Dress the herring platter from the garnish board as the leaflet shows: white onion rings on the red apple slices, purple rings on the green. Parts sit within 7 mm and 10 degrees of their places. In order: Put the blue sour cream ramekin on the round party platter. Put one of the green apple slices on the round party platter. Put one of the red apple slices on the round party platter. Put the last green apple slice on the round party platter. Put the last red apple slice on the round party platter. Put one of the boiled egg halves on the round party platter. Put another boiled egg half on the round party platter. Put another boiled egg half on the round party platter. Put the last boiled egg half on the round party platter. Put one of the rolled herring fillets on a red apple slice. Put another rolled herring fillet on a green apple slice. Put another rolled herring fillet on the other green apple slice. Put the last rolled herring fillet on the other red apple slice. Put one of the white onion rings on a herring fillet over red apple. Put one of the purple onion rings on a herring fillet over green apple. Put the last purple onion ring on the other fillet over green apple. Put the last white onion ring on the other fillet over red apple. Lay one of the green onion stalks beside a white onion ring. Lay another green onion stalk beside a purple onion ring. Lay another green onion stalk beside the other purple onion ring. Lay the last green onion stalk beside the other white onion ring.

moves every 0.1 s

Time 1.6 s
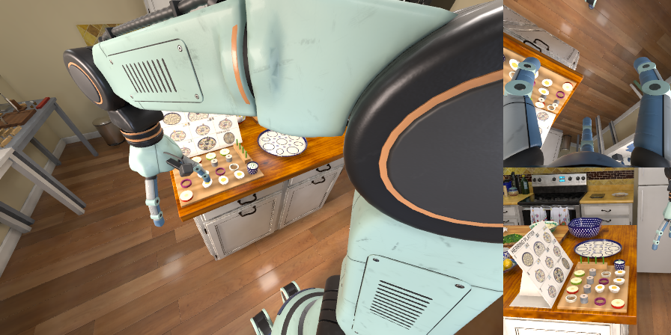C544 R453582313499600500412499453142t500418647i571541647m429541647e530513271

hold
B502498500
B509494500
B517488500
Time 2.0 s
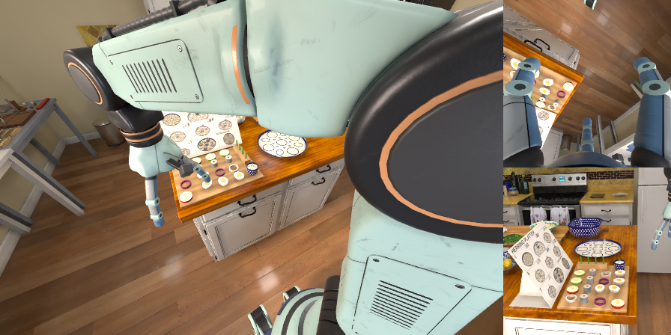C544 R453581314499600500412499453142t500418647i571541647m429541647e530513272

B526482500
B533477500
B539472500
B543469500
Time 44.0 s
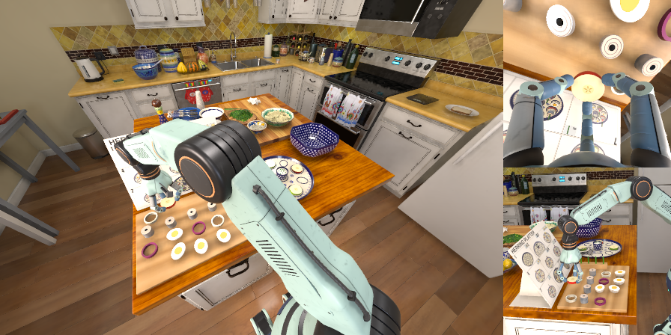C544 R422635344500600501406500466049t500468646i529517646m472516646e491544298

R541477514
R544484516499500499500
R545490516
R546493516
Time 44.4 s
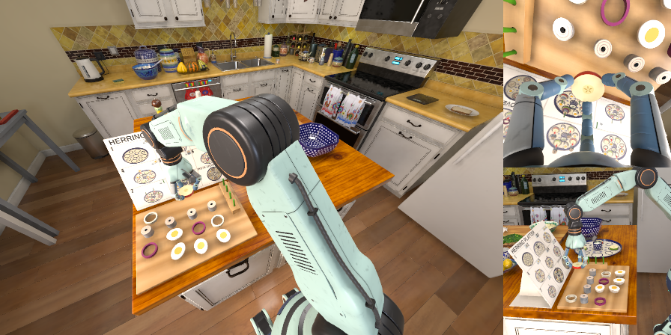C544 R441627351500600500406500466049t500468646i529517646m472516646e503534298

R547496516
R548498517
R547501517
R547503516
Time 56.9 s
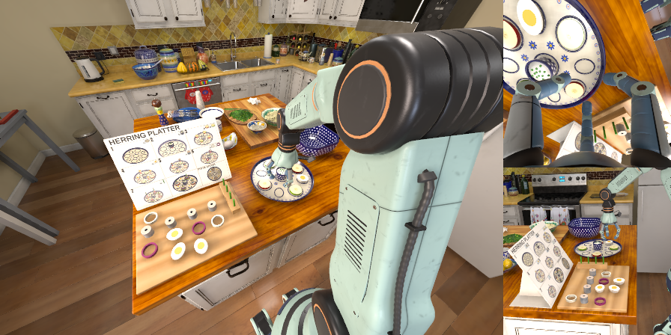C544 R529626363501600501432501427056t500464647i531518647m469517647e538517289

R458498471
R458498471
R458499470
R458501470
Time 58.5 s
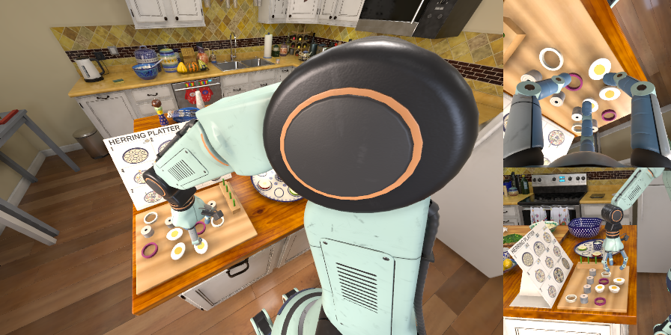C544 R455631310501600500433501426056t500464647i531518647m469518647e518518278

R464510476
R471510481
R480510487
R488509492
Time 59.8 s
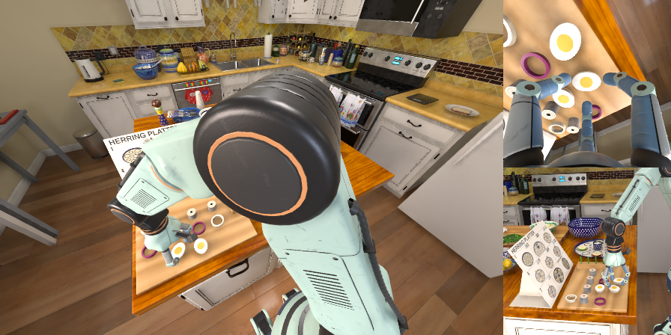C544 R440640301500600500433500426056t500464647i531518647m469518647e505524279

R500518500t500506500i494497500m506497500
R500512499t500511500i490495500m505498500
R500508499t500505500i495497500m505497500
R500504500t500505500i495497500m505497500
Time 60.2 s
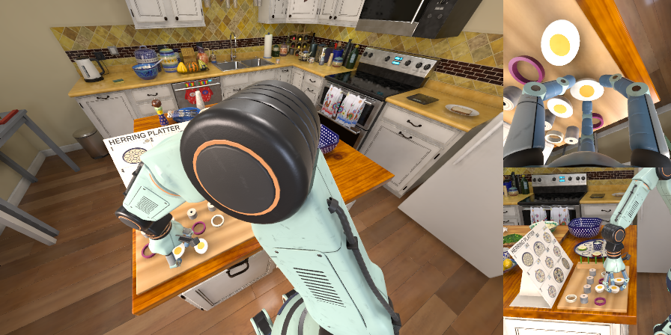C544 R440646301500600500433500426044t500471647i525515647m473516647e502526280

Rt500503499i496498498m506497498
Rt500505498i494497497m507496497
Rt500503499i495499498m505497498
Ri496499499
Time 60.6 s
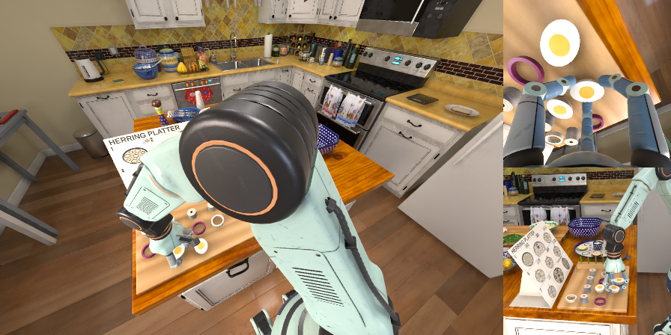C544 R440646301500600500433500426042t500472647i525514646m474515647e502526280

Rt500503499i495499499
R500499500i494498499m506496498
R501493500t500504498i494498498
R502485501
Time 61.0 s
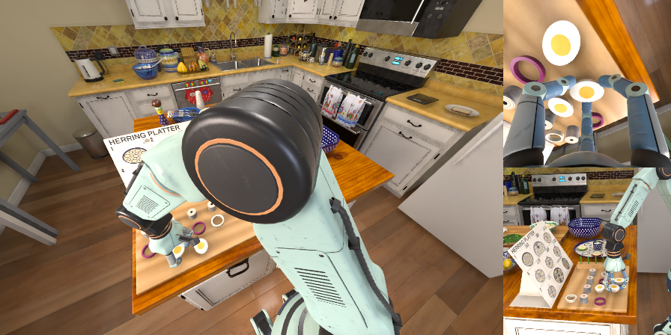C544 R441644301500600500433500426042t500472646i524514646m474515647e503525280

R508478506m506497498
R516475512
R527476519500501500500
R535479524
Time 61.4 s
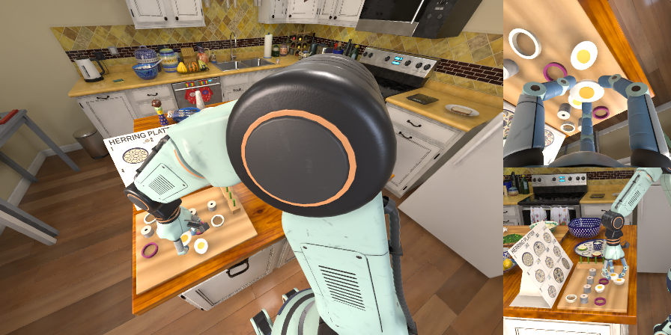C544 R450633307500600500432500427042t500472646i524514646m474515647e512520279

R539483527
R540488528
R541491529
R542493529
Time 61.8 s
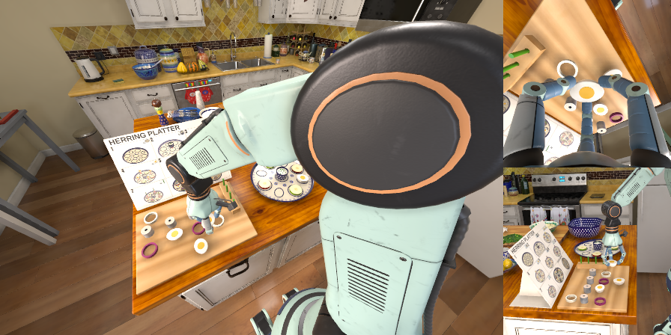C544 R468628320499600500432499427042t500472646i524514646m474515647e524516278

R541496529500501499500
R541498529
R542499530
R542500529
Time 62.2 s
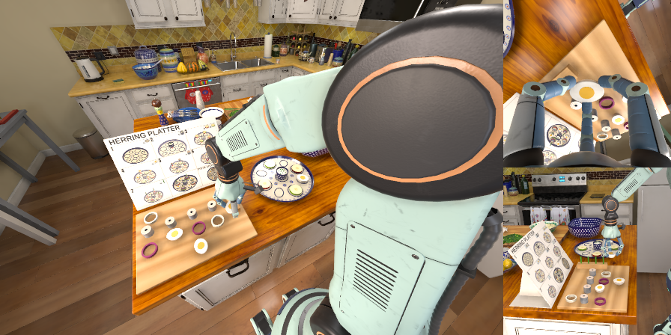C544 R486627333499600499431499427041t500472646i524514646m474515647e531515278

R542501529
R542502530
R542504530500501499500
R541506530
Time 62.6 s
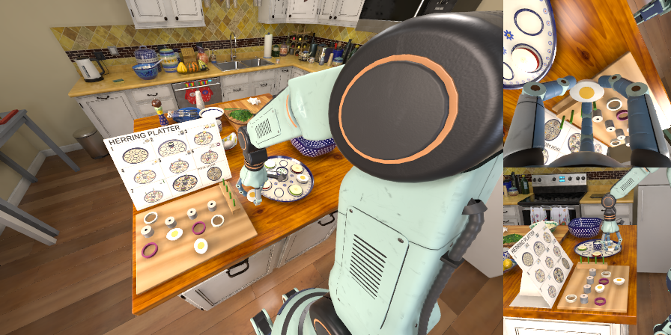C544 R505628346499600499431499428042t500472646i524514646m474515647e534515281

R542508530
R541509529
R541512529
R539515528
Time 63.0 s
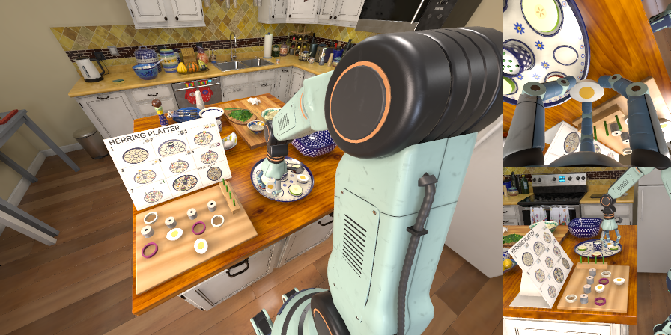C544 R523633359499600499431499428042t500472646i524514646m474515647e536518289

R533518524501501499500
R525519519
R515517511
R507514505t500503500i495499499m507497498
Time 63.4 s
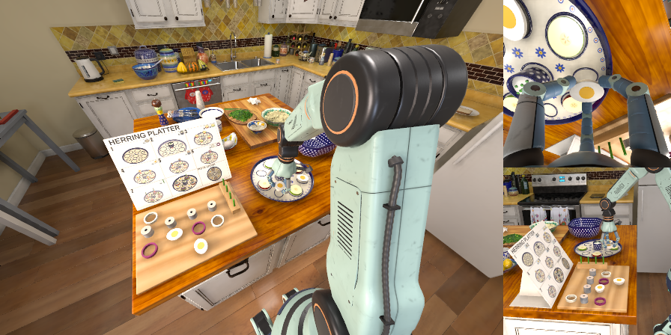C544 R532640366500600500430500428042t500472646i524514646m474515647e538522298

R503508502
hold
hold
hold
R499505500500501500500
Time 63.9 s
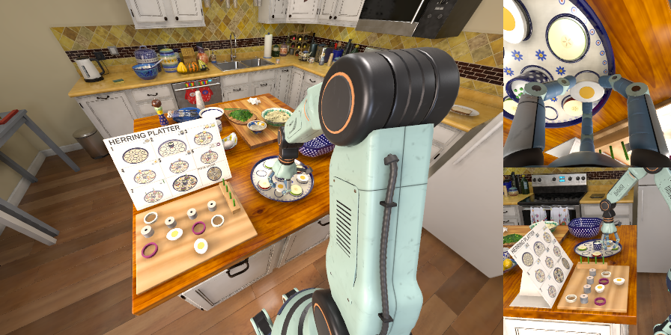C544 R533641366500600500430500428042t500472647i524515647m474515647e538523300

R499510500
R499511500
R500510500
R500507500
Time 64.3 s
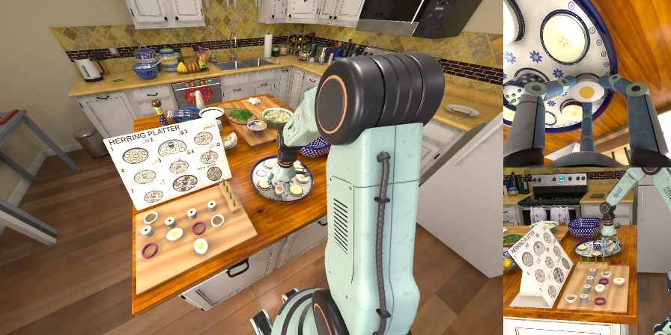C544 R533646366500600500429500429042t500472647i524515647m474515647e538524302

R500504500t500502499i496499499m505498498
R500503500t500501500i499500500m502499500
Rt500499500i501501500m499500500
Rt500497500i503502500m497502500
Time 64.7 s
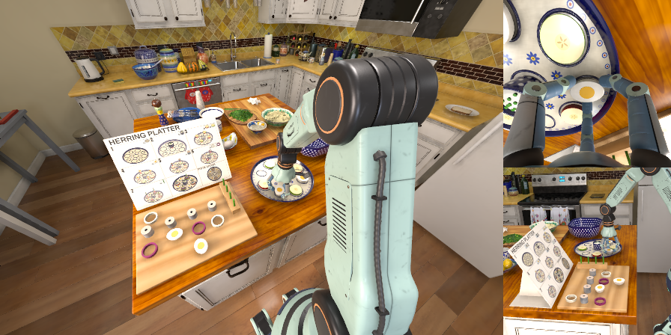C544 R533647366500600500429500429043t500472647i525515647m473516647e537525303

Rt500495500i504503500m496502500
Rt500493500i505503500m495503500
Rt500495500m498501500
Rt500498500
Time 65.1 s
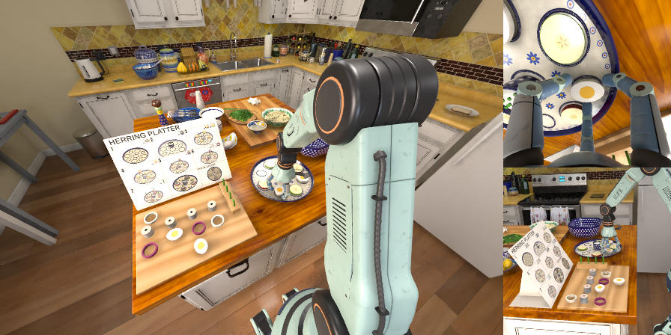C544 R533647366500600500429500429055t500465647i530518647m469518647e537525303

R500499500i501500500
R500493500
R499485499
R492478493
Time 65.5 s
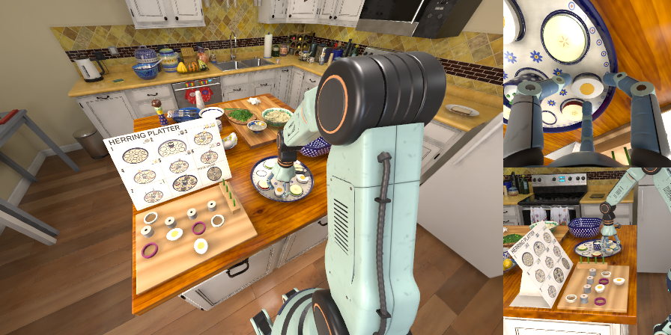C544 R532644366500600500429500429056t500464647i531518647m469518647e538523301

R484475487
R473476478
R465480471
R460485467
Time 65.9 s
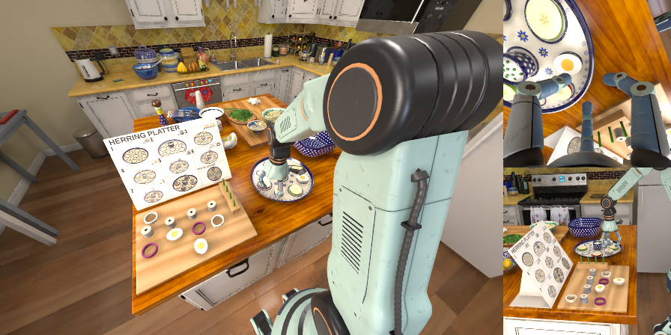C544 R523635359500600500429500429056t500464647i531518647m469518647e536518289

R459488467
R459491467
R458493466
R458495466
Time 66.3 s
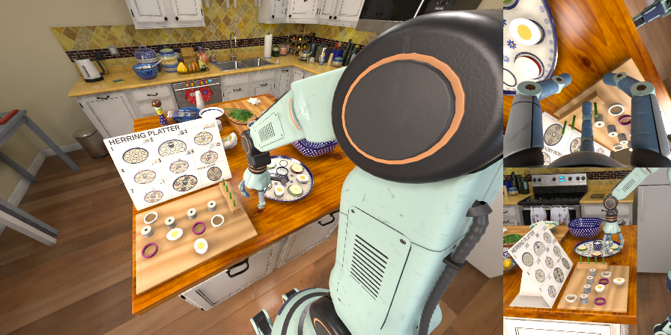C544 R503629342501600501429501429056t500465647i531518647m469518647e534515280

R458497466
R458498466
R458499466
R458501466
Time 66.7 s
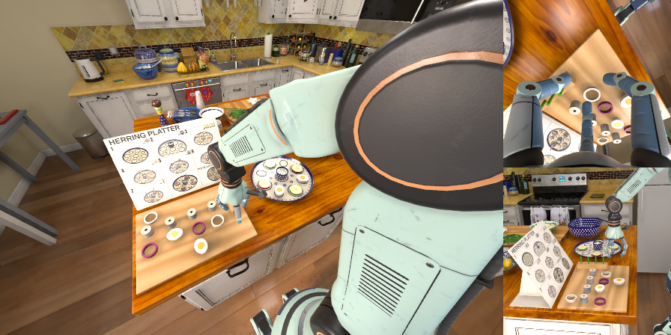C544 R485628327501600500429501429056t500465647i531518647m469518647e532514275

R458503466
R457506466
R458508467
R465510472
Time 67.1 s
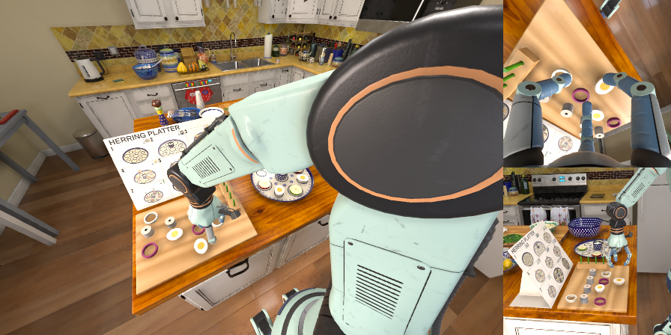C544 R469630314501600500429501429056t500465647i531518647m469518647e525515276

R472512478
R482513486
R490512492
R496507497
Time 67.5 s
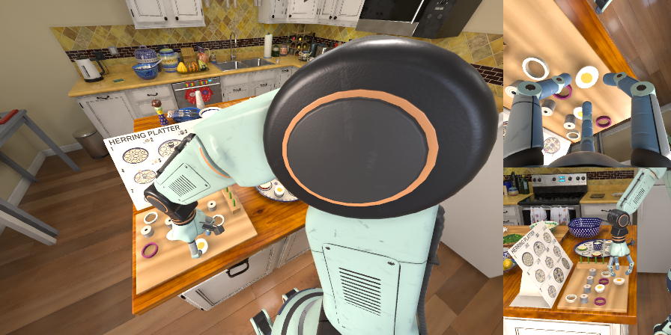C544 R458635305500600500429500429056t500465647i531518647m469518647e519518277

R499503499
hold
R500500500
R500501500
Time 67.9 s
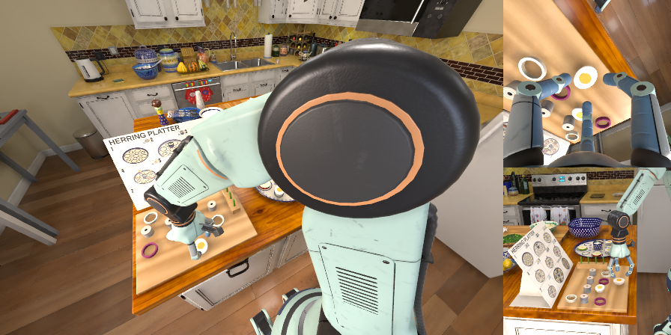C544 R457636304500600499429500429056t500465647i531518647m469518647e518518277

R500508500
R500516501
R500519501
R500518500t500506500i494497500m506497500
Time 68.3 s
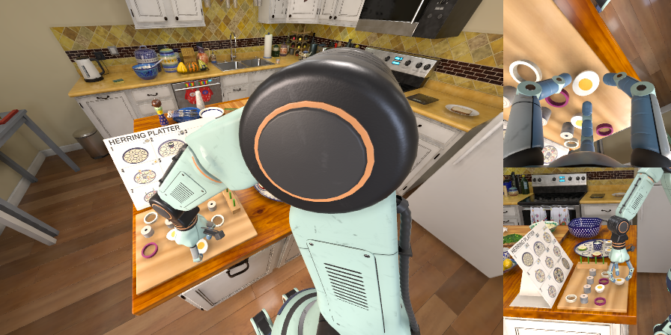C544 R457643305500600499429500429055t500465647i531518647m469518647e515519279

R500513499i491494500m510494500
R501508500t500506500i495497500m505497500
R500504500t500506500i495497500m505497500
Rt500504498i496497498m504497498
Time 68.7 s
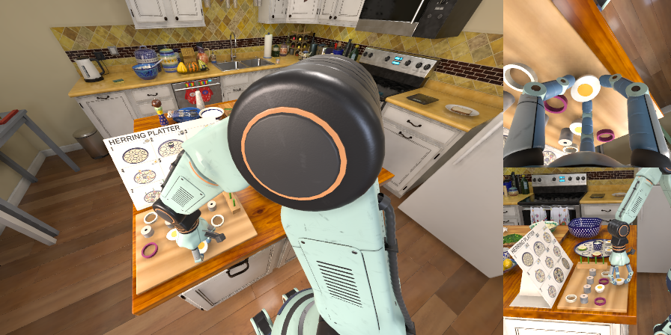C544 R457646305500600499429500429042t500471647i525515647m475515648e513521280

Rt500505498i494496497m507496497
Rt500504498i494496497m506496497
hold
Ri495497498
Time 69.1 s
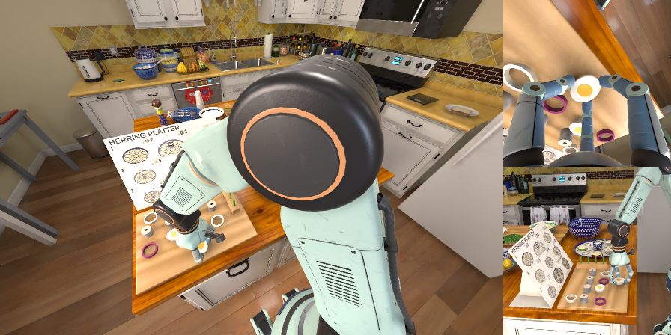C544 R457646305500600499429500429041t500470647i524514646m476514646e512521280

R500499500501501500500
R501493502501503500500
R503486504500504500500
R509480511500506500500
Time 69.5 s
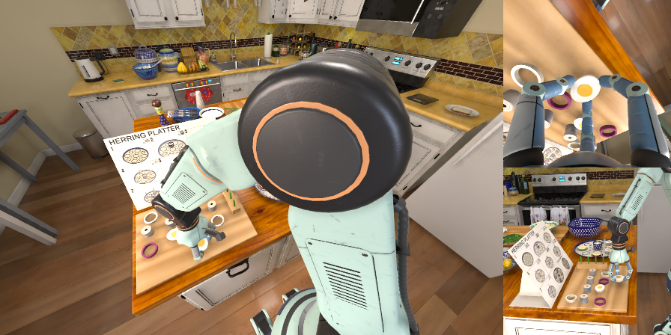C544 R459642306500600500426500433041t500471647i524514646m476514646e515520279

R515477519500508500500
R521477527500509500500
R526479534500509499500
R528482537500509499500
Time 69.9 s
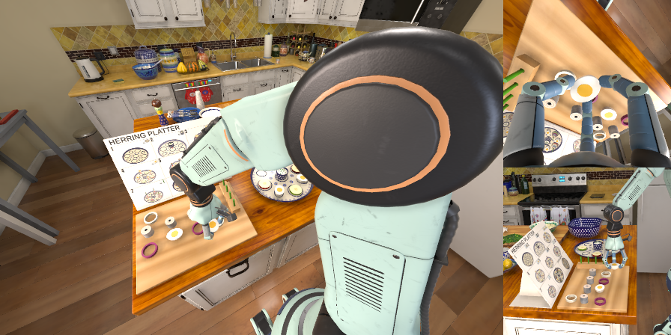C544 R468632319500600500418500443041t500470647i524514646m476514646e523517278

R529485539500510500500
R531487540500510500500
R530489540501509499500
R530491539501508499500
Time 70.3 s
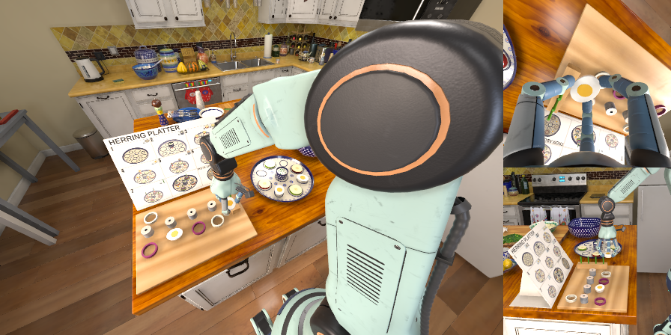C544 R482627336499600500410499456041t500470647i524514646m476514646e528516280

R530492539501509499500
R531493540500509499500
R531494541500509499500
R531496541501509499500
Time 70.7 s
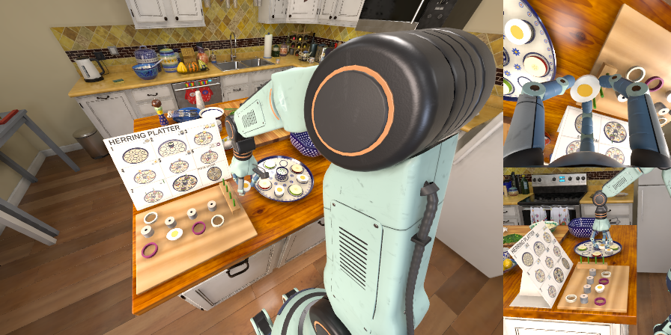C544 R496624354500600499405499468041t500470647i524514646m476514646e530518286

R531496541501509499500m504496498
R531497541501509500500
R531498540501509500500
R531499540501509499500
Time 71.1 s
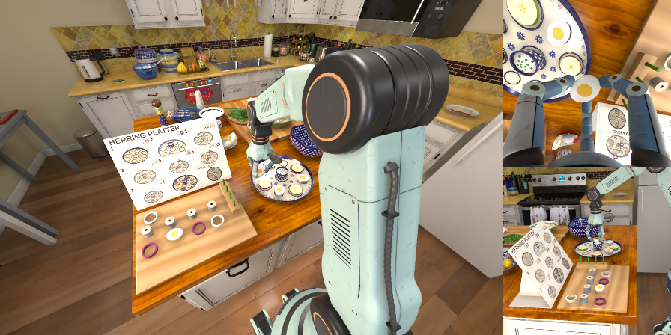C544 R510622372499600500402499482041t500470647i524514646m475514646e532521296

R531499540500509499500
R530500540500509500500
R530502540501509500500
R531503540501509499500
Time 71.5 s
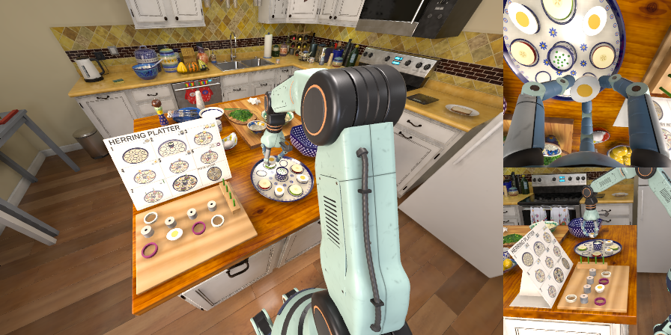C544 R524623390499600499400499496041t500470647i524514646m475514646e535528308

R531504541501509499500i496496499
R530506540501509499500
R530510539501509500500
R529516537501507500500
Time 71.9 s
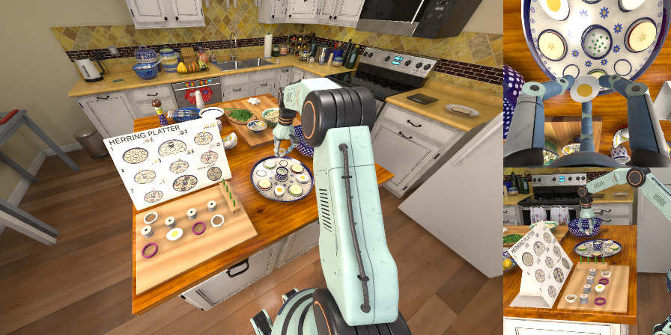C544 R537626408500600499400500509042t500470647i524514647m475514646e540540322

R526523533501505500500
R515529520501503500500
R504531507
R499525500
